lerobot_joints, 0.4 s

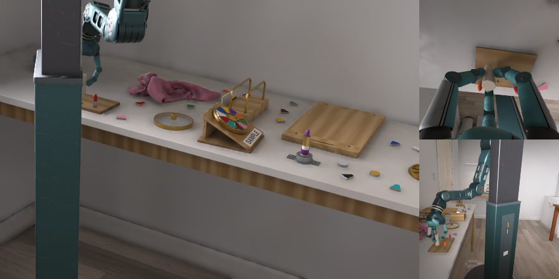R joints -104 16 76 14 -53 158, -51 438 64, 0 0 -100, 53 -85 0, 17, tips 0 -18 152, 15 9 152, -14 8 152. Torso joints 809. Base. Camera -106 -1676 761, 20 90 -38, 98 -18 9
{"j1.pos": -103.9, "j2.pos": 15.7, "j3.pos": 75.5, "j4.pos": 14.2, "j5.pos": -53.4, "j6.pos": 157.6, "grip.pos": 12, "thumb_x.pos": 0.0, "thumb_y.pos": -17.5, "thumb_z.pos": 152.1, "index_x.pos": 15.2, "index_y.pos": 8.8, "index_z.pos": 151.8, "middle_x.pos": -13.7, "middle_y.pos": 7.9, "middle_z.pos": 152.1, "t1.pos": 809.0, "forward.pos": 0.0, "left.pos": 0.0, "turn_left.pos": 0.0}

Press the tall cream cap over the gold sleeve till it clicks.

{"j1.pos": -96.7, "j2.pos": 5.8, "j3.pos": 99.3, "j4.pos": 16.8, "j5.pos": -60.0, "j6.pos": 154.6, "grip.pos": 2, "thumb_x.pos": 0.0, "thumb_y.pos": -9.3, "thumb_z.pos": 148.0, "index_x.pos": 4.8, "index_y.pos": 2.3, "index_z.pos": 146.4, "middle_x.pos": -2.4, "middle_y.pos": 1.5, "middle_z.pos": 145.9, "t1.pos": 809.0, "forward.pos": 0.1, "left.pos": 0.0, "turn_left.pos": 0.0}
